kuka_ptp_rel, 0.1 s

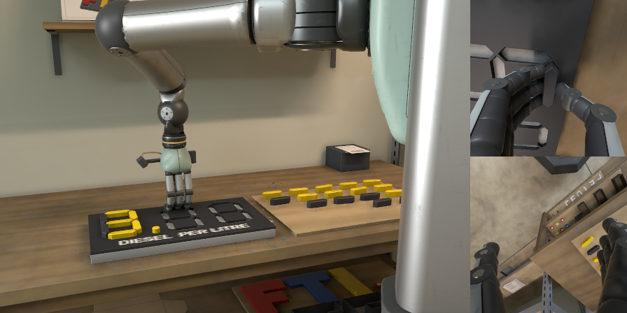R joints 129 36 -113 131 -70 24 93, 396 -144 277, 0 0 -100, 0 100 0, 126, tips 0 -75 145, 23 74 147, 0 74 147, -23 74 147. L joints 91 93 -114 94 -68 -2 -53, 336 612 47, -1 0 -100, 80 60 -1, 12, tips 0 16 144, 23 -13 147, 0 -13 147, -23 -13 147. Torso joints 784. Base. Camera -683 144 425, 93 28 -23, 29 -96 -1

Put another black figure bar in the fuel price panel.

L: GRIP(13.3)
L: SET_index({index_x 0.0, index_y -2.1, index_z 0.1})
L: SET_middle({middle_x 0.0, middle_y -2.0, middle_z 0.0})
L: SET_ring({ring_x 0.0, ring_y -2.0, ring_z 0.0})
